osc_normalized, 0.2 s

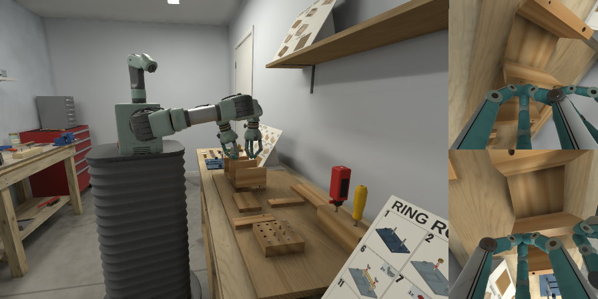R 569 -78 166, 0 0 -100, -67 74 0, 1, tips 0 -10 145, 7 2 145, -7 2 145. L 471 -66 169, 31 -4 -95, 71 68 20, 0, tips 0 9 146, 5 -4 146, -8 -2 147. Base. Camera 32 -1079 462, 34 91 -22, 94 -35 -1

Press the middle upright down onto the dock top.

[-0.003, 0.004, -0.046, 0.000, 0.000, 0.000, 1.00, 0.000, 0.000, 0.000, 0.000, 0.000, 0.000, 0.000, 0.000, 0.000, -0.012, 0.000, -0.041, 0.013, -0.002, -0.013, 1.00, 0.000, 0.000, 0.000, 0.000, 0.000, 0.000, 0.000, 0.000, 0.000, 0.000, 0.000, 0.000]
